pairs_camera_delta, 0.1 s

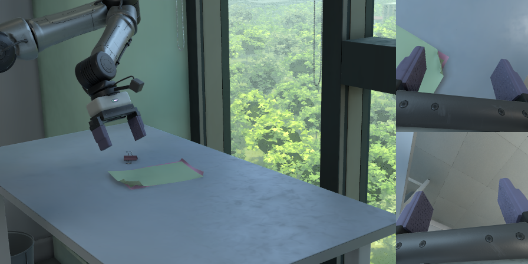R -425 -12 1143, 19 93 31, -27 35 -90, 94. L -177 15 1544, 37 92 -9, -69 21 -69, 94. Base. Camera 546, -3 -97 -26

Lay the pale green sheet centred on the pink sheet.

done
